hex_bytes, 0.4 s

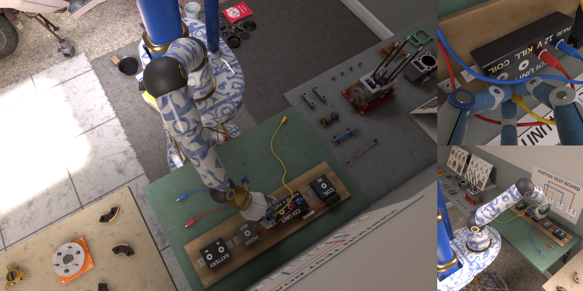R 151 934 134, 62 77 -16, 75 -64 -17, 5, tips 0 -6 144, 12 5 146, -11 5 146. Base. Camera 1013, -2 93 38, 100 2 0

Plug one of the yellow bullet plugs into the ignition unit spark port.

7FF7C1848800800800FFF800800800800800800800800800800800800
